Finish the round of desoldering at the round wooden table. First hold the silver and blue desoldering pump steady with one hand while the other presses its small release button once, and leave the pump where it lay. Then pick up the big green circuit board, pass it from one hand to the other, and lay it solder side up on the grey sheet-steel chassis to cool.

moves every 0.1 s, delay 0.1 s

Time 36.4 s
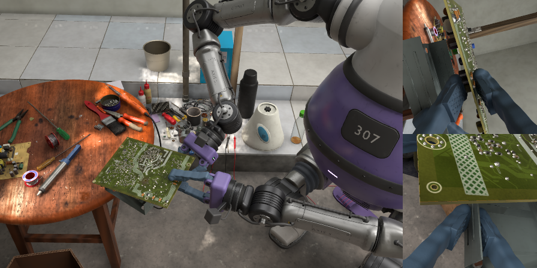C544 R487688402437548439427490568001e506633508 L487669391406501534499400499010e615660348

hold
R500499500
hold
L500501500
L500508499500502502500
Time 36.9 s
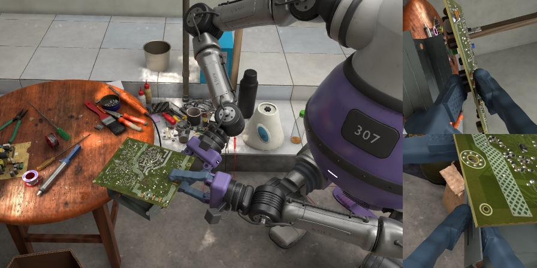C544 R489688399438548437425490566001e506635507 L487669391406501534499400499010e615660348

L501515498501504504500
L501517496501503504500
L501514496500502502500
L500511499500501501500
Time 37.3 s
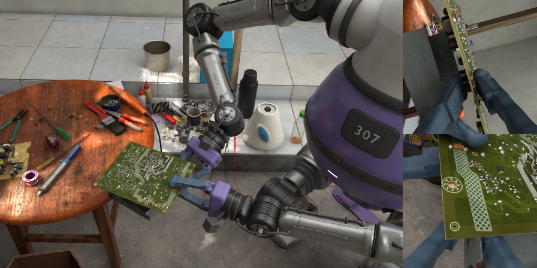C544 R489688399438548437425490566001e506635507 L487673390407497537502400498010e612655344

L500508500
L500505501
L500502500
L500501500
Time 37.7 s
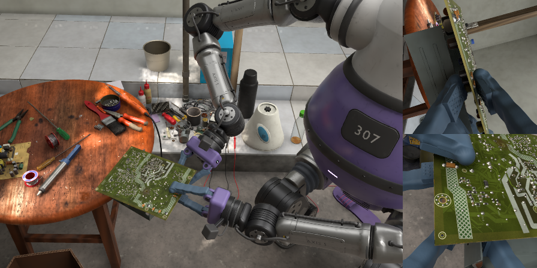C544 R489688399438548437425490566001e506635507 L488678390408496538503400498010e610654344

hold
hold
hold
L501500500500501500523
hold
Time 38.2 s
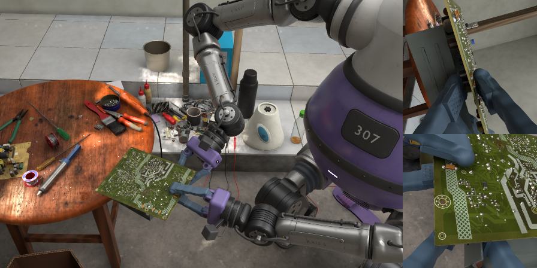C544 R489688399438548437425490566001e506635507 L487678390407496538503400498010e610654345

hold
hold
R500499500499500501500
hold
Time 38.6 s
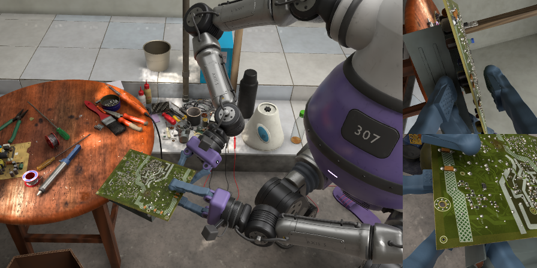C544 R489688399439548437425490566001e506635507 L488678390408496538503400498033e610654344

hold
hold
L510500496
R499498501 L521500492
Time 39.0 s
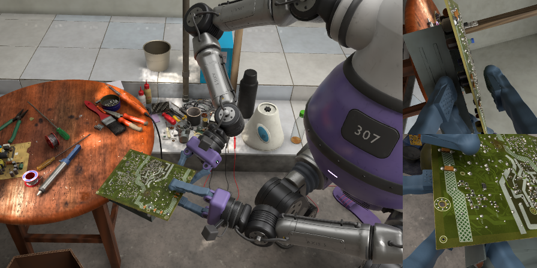C544 R489689399439548437425491566001e506635507 L488678390408496539504400498033e610654344

R493498508500502501500 L526500489
R486499516500504501500 L527499489499500499500
R479499525500506501500 L530495488498500495500
R474499531500508502500 L533490487497500491500
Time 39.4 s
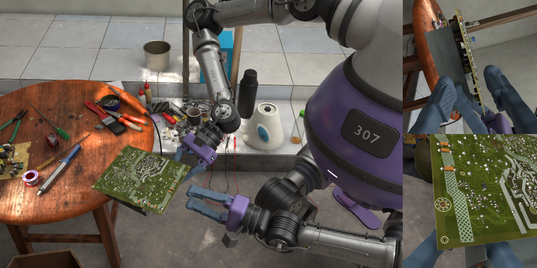C544 R484688404436548440428491569001e506632509 L500678385408498538501400499033e621658337

R471499533500510502500 L534487487496500489500
R470499534500510501500 L533487487495500489500
R469499535500510501500 L527489489496500491500
R468499535501511502500 L519492492497500494500
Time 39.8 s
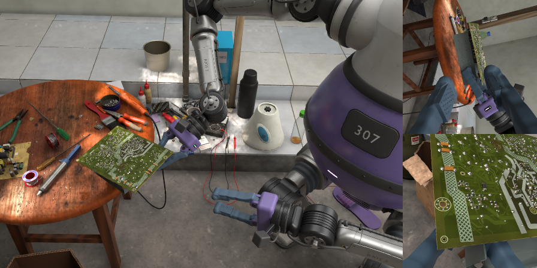C544 R472688419428547449439491578001e506624516 L514673379409516537485401505033e639664333

R467500535501512502500 L509496496
R467500536500512501500
R467500536500512501500 L500500501
R467500535501513501500
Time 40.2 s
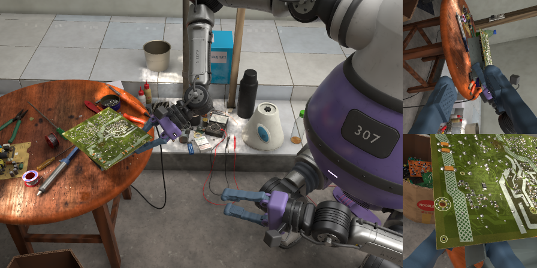C544 R457689435420547463453490588001e507617520 L518671377409520537481402507033e644665332

R467500535501513501500
R466499536501513502500
R467499536501513502500
R467499536501513501500
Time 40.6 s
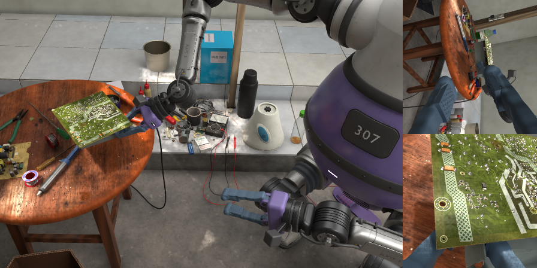C544 R442689450414547479471489595001e507613521 L518672377409520537482402507033e644665332

R467499535500512501500
R467500535501512502500
R467500536501513502500
R468500535501513501500
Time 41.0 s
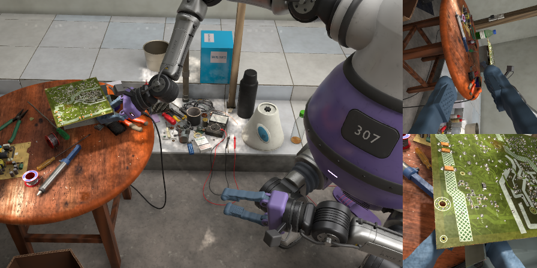C544 R428690466412547496490489599001e507611521 L518672377409520537482402507033e644665332

R468499535501513501500
R468499536501512501500
R468500535501512501500
R469501534501512501500
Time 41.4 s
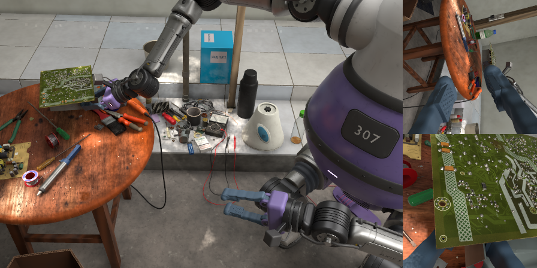C544 R413690482413547513509489599001e506614520 L518672377409520537482402507033e644665332

R471504532501510501500e494512488
R473506530501509501500e494514486
R474508528501509501500
R475511527501508501500
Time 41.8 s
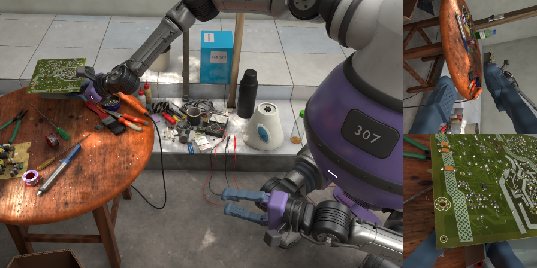C544 R401693496416547527525489596001e504620515 L518671377409520537482402507033e644665332

R478511524501507501500
R482509520502506501500
R487506515502504501500
R491505510501503501500
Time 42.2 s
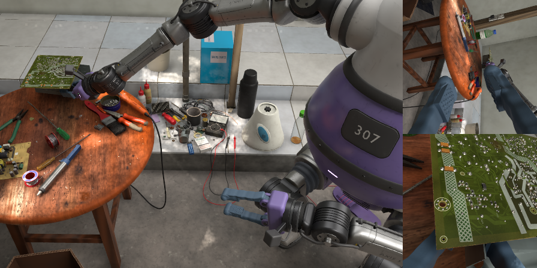C544 R392697505419546535534489593001e502629506 L518672377409520537482402507033e644665332

R496502505
hold
hold
R500498499502500500500
hold
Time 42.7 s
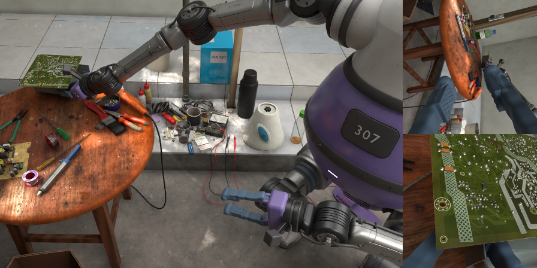C544 R390699508419546537537489592001e501631502 L518672377409520537482402507033e644665332

R500502500
R501509500
R501512500
R500510500
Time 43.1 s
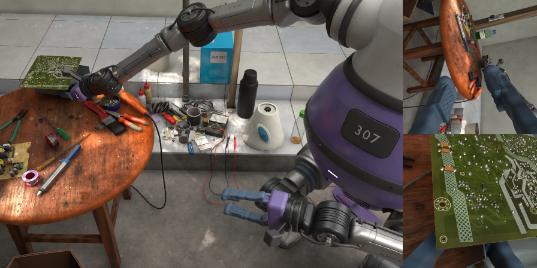C544 R390701508420546538536488592001e501633500 L518672377409520537482402507033e644665332

R500507500
R500505500
R500503500
R500501500
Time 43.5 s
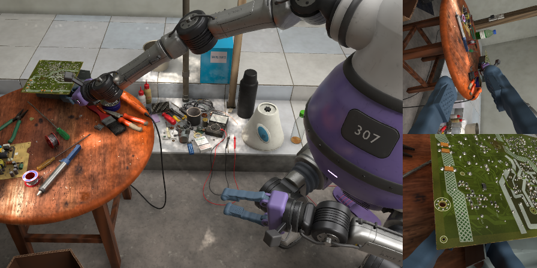C544 R390705508420546538537488592001e501636496 L518672377409520537482402507033e644665332

R500500500500500500510
R500500500
hold
hold
